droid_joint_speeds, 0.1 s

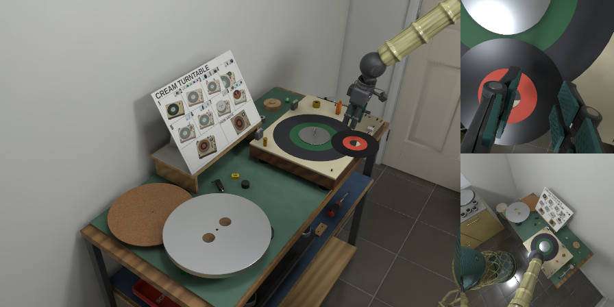R joints 137 31 23 113 -65 -39 36, 719 -239 173, 15 3 -99, 24 -97 1, 43. Torso joints 718. Base. Camera -3 988 1042, 60 -52 -60, -66 -75 -1

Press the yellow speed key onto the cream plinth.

[-0.29, -0.36, 0.36, -0.36, 0.27, -0.21, -0.05, 0.61, -0.002, 0.000, 0.000, 0.00]
